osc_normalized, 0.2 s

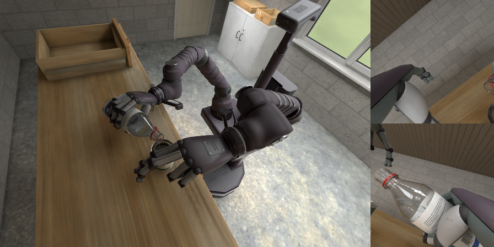R 765 130 508, 77 44 -46, 50 4 87, 27, tips 16 22 138, 21 67 140, 4 62 140, -12 70 135, -27 83 120. L 710 355 591, 64 -4 -77, -77 5 -64, 114, tips 15 24 137, 24 -110 141, 6 -109 141, -9 -32 71, -22 -32 63. Camera 770 497 973, -34 -52 -79, -90 43 10

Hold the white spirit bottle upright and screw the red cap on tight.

[0.002, 0.000, 0.001, 0.010, -0.007, 0.000, 0.78, 0.000, 0.000, 0.000, 0.000, 0.000, 0.000, 0.000, 0.000, 0.000, 0.000, 0.000, 0.000, 0.000, 0.000, 0.000, 0.000, 0.000, 0.000, 0.000, 0.000, 0.000, -1.00, 0.000, 0.000, 0.000, 0.000, 0.000, 0.000, 0.000, 0.000, 0.000, 0.000, 0.000, 0.000, 0.000, 0.000, 0.000]
